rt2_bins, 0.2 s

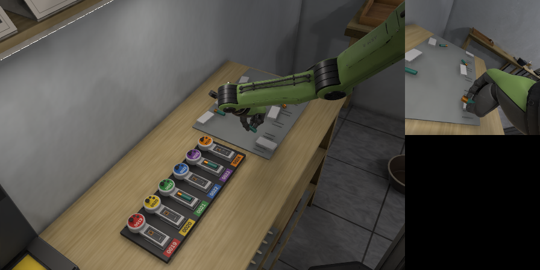R 335 -493 102, -3 -3 -100, -85 -53 5, 9, tips 15 34 124, 24 57 125, 6 58 125, -10 44 55. Base. Camera 544 369 918, -3 -72 -70, -99 10 -5

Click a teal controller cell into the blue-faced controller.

0 129 129 128 128 128 128 255 128 128 128 128 128 128 128 128 128 128 128 128 137 128 142
